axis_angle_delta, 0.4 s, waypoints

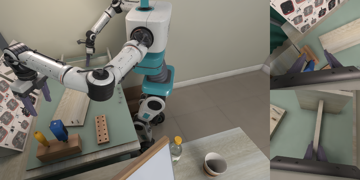R 597 -104 799, 30 17 -94, 50 -87 0, 16. L 428 542 1029, 14 7 -99, 0 -100 -7, 80. Base. Camera -105 863 1534, 20 -69 -69, -97 -25 -4

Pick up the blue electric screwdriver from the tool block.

right position: 0.0 0.0 0.0; rotation: 0.80 0.59 0.05 0.3; gripper: 0.0
left position: -8.4 5.6 0.1; rotation: -0.05 -0.36 0.93 28.8
base: 0.0 0.0 0.0
